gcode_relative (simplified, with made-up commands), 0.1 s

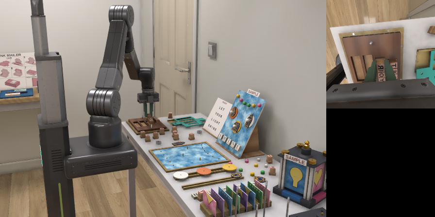R 366 335 59, 0 -1 -100, 100 -1 0, 19. Base. Camera -217 -1478 653, 33 90 -28, 94 -35 -1

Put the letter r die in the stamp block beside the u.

G91 G1 X-0.2 Y-1.1 Z-3.8 A0.0 B0.0 C0.0 S0.0
